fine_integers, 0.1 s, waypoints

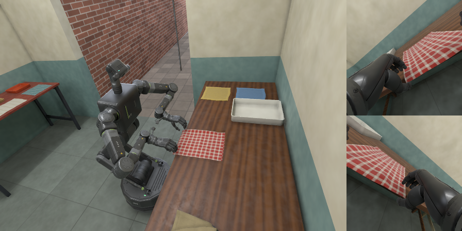R 403 -106 25, 50 5 -87, 87 2 50, 44, tips 15 17 124, 21 76 125, 4 77 125, -13 77 122, -27 79 109. L 404 120 27, 50 -5 -87, -87 2 -50, 44, tips 15 -18 124, 21 -76 126, 4 -77 125, -13 -77 122, -28 -79 109. Base. Camera 819 -955 986, -33 75 -58, 94 31 -13
40314,-10606,2543,19101,19755,5570,4398,1478,1741,12419,2134,7610,12494,364,7668,12533,-1261,7666,12188,-2745,7907,10933,40363,12034,2680,-19105,19749,-5601,4380,1479,-1759,12408,2106,-7593,12561,415,-7685,12510,-1286,-7680,12173,-2753,-7902,10928,0,0,0

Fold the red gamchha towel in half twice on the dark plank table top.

39871,-10539,1543,17075,17270,8478,4367,1495,1807,12420,2128,7476,12495,376,7607,12546,-1255,7590,12189,-2744,7881,10931,39921,12101,1480,-17000,17302,-8466,4322,1493,-1820,12411,2103,-7589,12491,420,-7515,12508,-1282,-7648,12174,-2745,-7878,10926,39,0,0
